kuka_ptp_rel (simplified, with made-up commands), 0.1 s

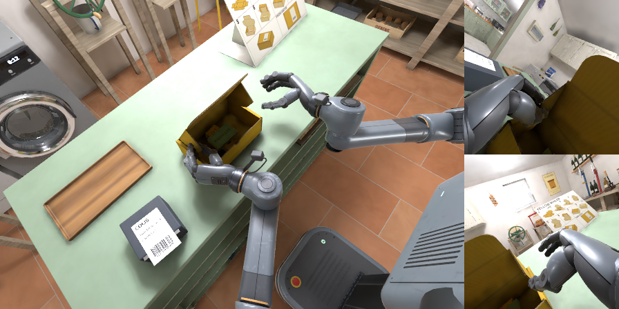R joints 3 41 -37 126 -35 -57 140, 563 -139 142, 76 53 -39, 62 -77 16, 58, tips 17 10 123, 27 85 124, 6 84 124, -16 84 121. L joints 21 35 -55 104 -51 -74 172, 608 107 112, 92 -35 -17, -38 -92 -12, 0, tips 18 -41 122, 25 -59 126, 6 -56 125, -13 -52 120. Torso joints 648. Base. Camera 289 252 646, 38 -31 -87, -74 -67 -8

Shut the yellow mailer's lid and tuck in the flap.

R: PTP_REL {A1 0.42, A2 3.83, A3 1.99, A4 1.07, A5 6.63, A6 2.06, A7 -3.03}
R: GRIP(66.1)
L: GRIP(0.0)
